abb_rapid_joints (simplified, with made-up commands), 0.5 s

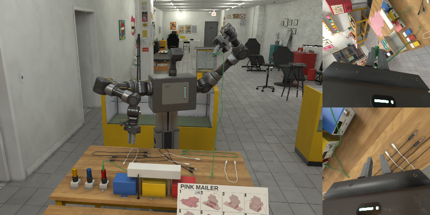R joints 115 54 -125 128 -75 -4 -145, 421 -392 202, 8 -12 -99, -82 -57 0, 23. L joints 154 41 -91 91 -64 43 1, 452 160 766, 46 -66 -59, 9 70 -71, 10. Torso joints 840. Base. Camera 2037 -610 943, -92 24 -30, 25 97 0
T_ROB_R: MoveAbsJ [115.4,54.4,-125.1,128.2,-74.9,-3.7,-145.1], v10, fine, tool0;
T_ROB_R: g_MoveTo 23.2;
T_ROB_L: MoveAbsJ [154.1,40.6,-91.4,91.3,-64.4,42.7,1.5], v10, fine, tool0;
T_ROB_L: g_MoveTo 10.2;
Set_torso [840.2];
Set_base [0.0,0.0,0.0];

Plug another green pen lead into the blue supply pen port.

T_ROB_L: MoveAbsJ [159.3,37.6,-92.0,83.1,-62.1,39.9,-11.7], v200, fine, tool0;
T_ROB_L: g_MoveTo 0.0;
